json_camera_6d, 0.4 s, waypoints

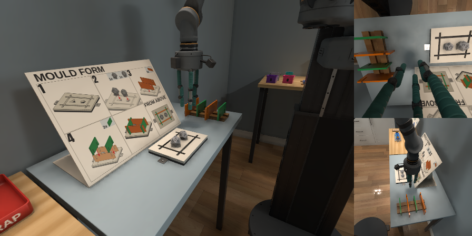R 47 -56 679, 3 92 39, 12 38 -92, 40. Camera 307, -3 -92 -39
{"arm": {"position": [0.047, -0.056, 0.679], "rotation": [0.992, -0.072, 0.104, 0.124, 0.383, -0.915], "gripper": 0.040}}

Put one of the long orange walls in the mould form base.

{"arm": {"position": [0.076, -0.108, 0.816], "rotation": [0.999, -0.017, -0.043, -0.033, 0.390, -0.920], "gripper": 0.041}}
